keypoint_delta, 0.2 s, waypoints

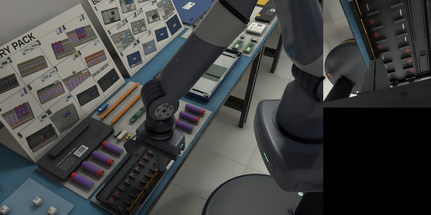R -9 651 493, 0 100 0, -86 0 52, 0. Camera 687, -1 68 74, 100 1 0

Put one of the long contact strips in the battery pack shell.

R500501500495500503503500498
